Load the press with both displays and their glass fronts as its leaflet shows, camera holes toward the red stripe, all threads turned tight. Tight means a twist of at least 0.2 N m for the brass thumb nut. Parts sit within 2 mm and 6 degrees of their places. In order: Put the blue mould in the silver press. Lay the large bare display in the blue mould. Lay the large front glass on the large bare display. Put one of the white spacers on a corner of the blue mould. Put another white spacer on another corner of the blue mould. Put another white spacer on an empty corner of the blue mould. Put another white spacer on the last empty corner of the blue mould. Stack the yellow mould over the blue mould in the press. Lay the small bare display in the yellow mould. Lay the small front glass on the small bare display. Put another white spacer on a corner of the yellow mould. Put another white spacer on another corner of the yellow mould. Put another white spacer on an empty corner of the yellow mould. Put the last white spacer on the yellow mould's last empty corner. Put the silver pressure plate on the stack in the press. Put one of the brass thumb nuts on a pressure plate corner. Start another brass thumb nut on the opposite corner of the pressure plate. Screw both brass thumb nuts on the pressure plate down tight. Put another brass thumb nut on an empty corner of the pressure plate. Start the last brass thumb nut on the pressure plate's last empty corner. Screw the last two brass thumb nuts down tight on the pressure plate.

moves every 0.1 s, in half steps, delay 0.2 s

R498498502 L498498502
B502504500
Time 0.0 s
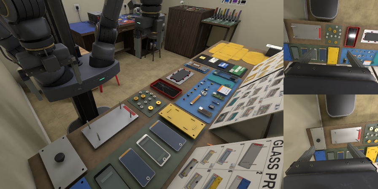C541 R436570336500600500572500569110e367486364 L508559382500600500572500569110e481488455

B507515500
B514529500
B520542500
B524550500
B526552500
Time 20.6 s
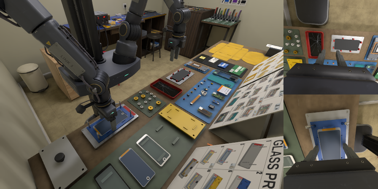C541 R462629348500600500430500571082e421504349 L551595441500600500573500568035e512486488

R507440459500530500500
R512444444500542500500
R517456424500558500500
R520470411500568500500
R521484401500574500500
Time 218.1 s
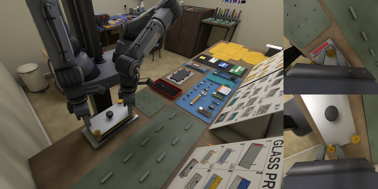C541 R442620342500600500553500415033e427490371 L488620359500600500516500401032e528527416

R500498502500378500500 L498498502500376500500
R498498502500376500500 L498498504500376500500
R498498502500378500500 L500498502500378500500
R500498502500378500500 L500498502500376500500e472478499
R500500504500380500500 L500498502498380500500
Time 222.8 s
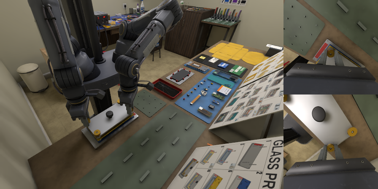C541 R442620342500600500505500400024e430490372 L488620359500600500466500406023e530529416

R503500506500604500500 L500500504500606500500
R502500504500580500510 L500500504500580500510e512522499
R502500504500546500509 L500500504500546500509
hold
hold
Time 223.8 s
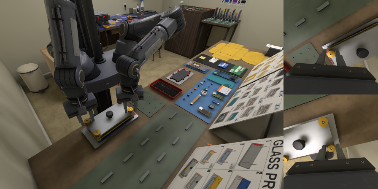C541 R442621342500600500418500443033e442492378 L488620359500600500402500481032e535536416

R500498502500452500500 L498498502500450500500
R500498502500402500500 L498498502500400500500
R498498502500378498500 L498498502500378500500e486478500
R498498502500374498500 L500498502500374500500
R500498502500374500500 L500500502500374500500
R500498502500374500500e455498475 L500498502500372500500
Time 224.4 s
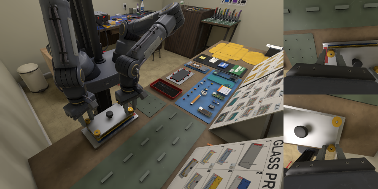C541 R442621343500600500459500409033e436491375 L488620359500600500426500432032e533533416

R500498502500374500500 L500498502500374500500
R498498500500376500500 L500498502500374500500e480476500
R500498502500376500500 L498498502500374500500
R500498502500374500500 L500498504500374500500
R500498502500376500500 L498498502500376500500e474474499
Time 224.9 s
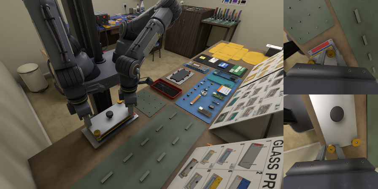C541 R442620343500600500564500423033e425490369 L488620359500600500528500404032e527526416

R498500502500376500500 L500500502500376500500
R500498502500376500500 L500498502500374500500
R500498504500378500500 L500498502500376500500e470476499
R500498504500376500500 L500498502500374500500
R498500502500376500500 L500498502500374500500
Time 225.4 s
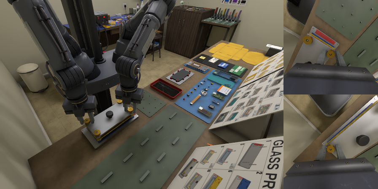C541 R442621342500600500597500523033e416491365 L488621359500600500598500483032e520519416

R500498502500376500500 L498498502500376500500
R500498502500374500500 L500498504500374500500e464480498
R500498502500374500500 L500498504500374500500
R500498502500376500500 L500498502500376500500
R500498502500394500500 L500500502500394500500
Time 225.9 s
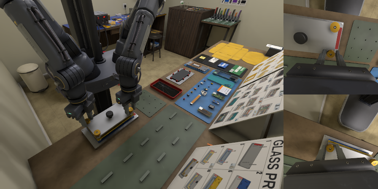C541 R442620342500600500523500597033e409493362 L488620359500600500559500580032e510513416

R500498502500418500482 L500498502498418498482e476492499
R500500502500452500500 L500498504500452498500
L500498504500484500500
hold
hold
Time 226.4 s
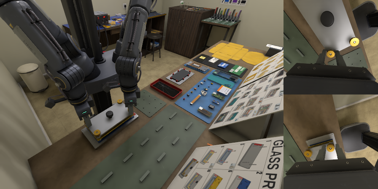C541 R442621342500600500444500583033e405495359 L488620359501600500480500598032e502509415

hold
L500500502500500500500
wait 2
R498498504500548500500 L500500502500550500500
R498498504500598500500 L500500502500598500500
R498498504500624500500 L500500504500624500500
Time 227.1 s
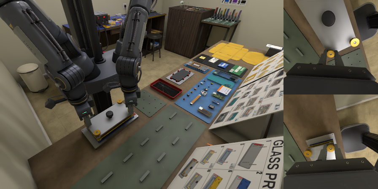C541 R442621342500600500444500583024e405495359 L488620359500600500480500598023e503509415

R498498504500628500500 L500500504500626500500
R499498506500628500500 L500500504500626500500
R499498506500628500500 L500500504500626500500
R499498506500628502500 L500500504500626500500e544530499
R499498506500628502500 L500500504500626500500
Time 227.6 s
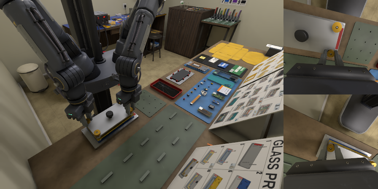C541 R442621342501600500548500588024e411493362 L488620358500600500579500562023e513514416

R499498506500626500500 L500500504500624500500
R499498508500624500500 L500500504502624500500
R501498508500628500500 L500500504502626500500
R501498508502626500500 L500500504500624500500e534534498
R501498508502628500500 L500500504500626500500
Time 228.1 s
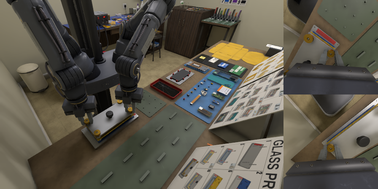C541 R442621342500600499600500507024e417491366 L488620358500600500594500467023e521520416

R501498508502628500500e532498514 L500500504500628500500
R501498508500624500500e532500516 L500500504500624500500
R503498508500628500500 L500500504500626500500
R503498506500626500500 L502500504500624500500
R503498506500626500500 L502500502500624500500e520530500
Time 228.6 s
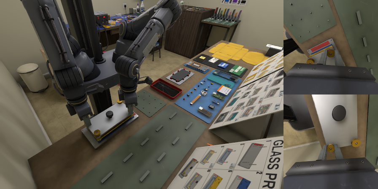C541 R442621342500600500551500414024e426490370 L488621359500600500512500401023e529527416

R503498506500626500500 L502500502500624500500
R503498506500622500500 L502500502500620500500
R503498506500606500500 L502500502500604500500e514526498
R502498504500582500510 L500500502500582500510
R502498504500550500509 L500500502500548500509
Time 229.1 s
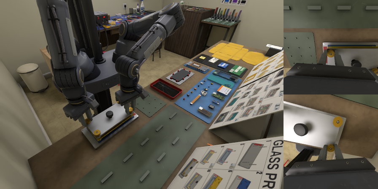C541 R442621342500600500445500416024e437491375 L488621359500600500417500445023e533534416

L500500502500518500500
hold
hold
hold
hold
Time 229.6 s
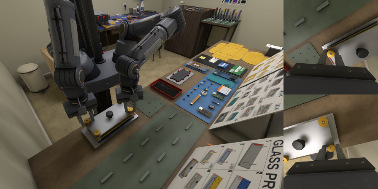C541 R442621342500600500417500444033e442492378 L488621359500600500402500481032e535536416

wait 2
R500498502500450500500 L500498502500450500500
R500498502500402500500 L500498502500402500500e490484499
R498498502500378498500 L498498502500378500500
R498500502500374498500 L498498502500374500500
R498498502500376500500 L500498502500374500500e484476500
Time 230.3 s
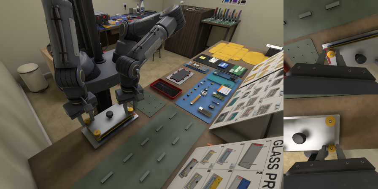C541 R442621342500600500440500420033e438491376 L488621359500600500413500450032e534534416

R500498502500374500500 L500498502500374500500
R500498502500376500500 L500500502500376500500
R500498502500374500500 L498498502500374498500e478474499
R500498502500378500500 L500498502500374500500
R500498502500376500500 L500498502500374500500
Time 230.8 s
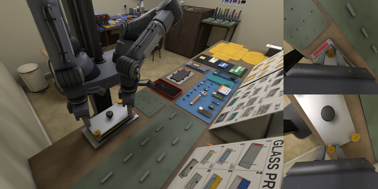C541 R442621343500600500546500411033e427490370 L488621359500600500507500400032e529527416

R500498502500374500500 L500498502500372500500
R498498502500376500500e461508478 L498498502500376500500
R498500502500378500500 L500498502500376500500
R500500502500376500500 L500498502500376500500e472478499
R500498504500376500500 L500498502500376500500
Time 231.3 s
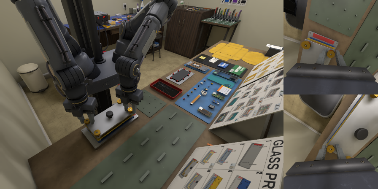C541 R442621342500600500600500501033e418491366 L488621359500600500593500462032e522520416

R500498502500374500500 L500498504500374500500
R498498502500376500500 L500498502498376500500
R500498502500378500500 L500500504500378500500e466482498
R500498502500376500500 L500498502500374500500
R500498502500378500500 L500498502500378500500
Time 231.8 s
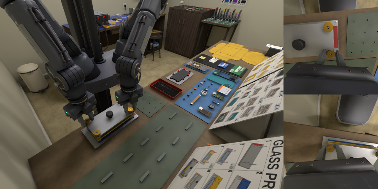C541 R442621342500600500543500590033e410493362 L488621359500600500575500566032e512514416

R500498502500394500500 L500498502498394500500
R500498504500416500482 L500498502500416500482e476490499
R500498502500452500500 L500498504500452500500
R500500502
hold
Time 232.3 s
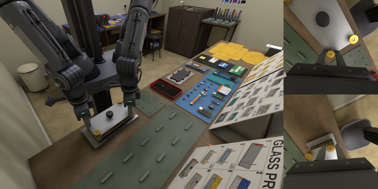C541 R442621342500600500450500587033e405495359 L488621359500600500488500599032e503510415

hold
hold
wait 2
R498500504500550500500 L498500502500550500500
R498500504500600500500 L498500502500598500500
R498500504500626500500 L498500502500624500500
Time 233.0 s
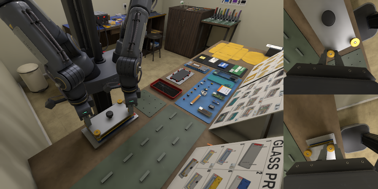C541 R442621342500600500443500582024e404495359 L488621359500600500480500598023e503510415

R498500504500628500500 L498500504500626500500e546524501
R499500506500630500500 L498500504500628500500
R499500506500628500500 L498500504500626500500
R499500506500626500500 L498500504500624500500
R499500506500626500500 L500500504500624500500
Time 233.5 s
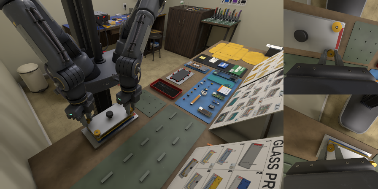C541 R442621342500600500538500592024e410493362 L488621358500600500572500570023e512514416

R499500506500630500500 L500500504502628500500e542532499
R499500506500630500500 L500500504502628500500
R501500508502628500500 L500500504500626500500
R501500508502626500500 L500500504500624500500
R501500508500630500500 L500500504500626500500e532534500
